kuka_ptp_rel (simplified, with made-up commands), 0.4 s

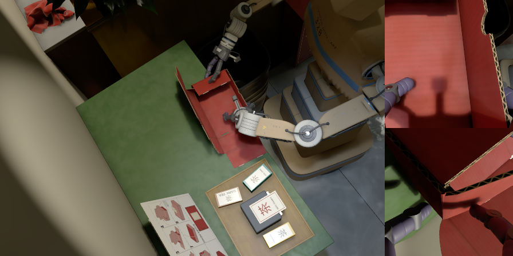R joints 15 22 -17 103 -36 -34 -5, 522 -148 934, 75 50 -44, -9 73 68, 46, tips 0 -29 146, 0 33 146. L joints 71 8 -77 52 -65 8 133, 458 10 881, -4 -58 -82, -100 -5 9, 78, tips 0 45 146, 0 -50 145. Torso joints 539. Base. Camera 640 659 2549, 1 -36 -93, -93 33 -14

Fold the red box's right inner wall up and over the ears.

R: PTP_REL {A1 0.12, A2 -0.13, A3 -0.10, A4 -0.23, A5 0.11, A6 0.00, A7 -0.15}
R: GRIP(31.1)
R: SET_index({index_x 0.0, index_y -3.2, index_z 0.0})
L: PTP_REL {A1 0.03, A2 -0.06, A3 -0.06, A4 -0.17, A5 0.00, A6 0.10, A7 -0.06}
L: GRIP(74.7)
